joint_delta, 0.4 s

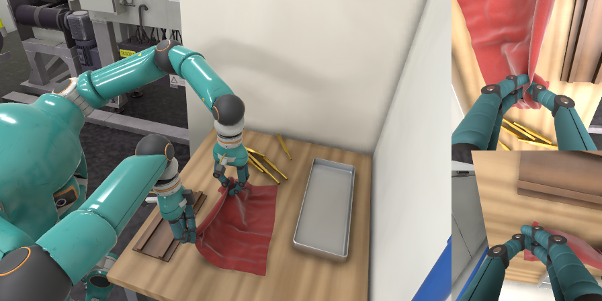R joints 126 66 -79 117 -86 90 172, 484 -135 958, 23 -8 -97, 5 100 -7, 0, tips 0 7 141, 12 -1 146, -12 -5 144. L joints 138 43 -99 76 -64 80 -140, 573 33 965, 5 -2 -100, -95 30 -5, 0, tips 0 6 145, 12 -5 147, -12 -4 147. Torso joints 384. Base. Camera 606 -624 1583, -6 80 -60, 100 8 1

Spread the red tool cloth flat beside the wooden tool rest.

R602494438484539486499500t500512492i500483489m500488493 L537527512505509529493501t500476486i500519490m500519490 B500500500
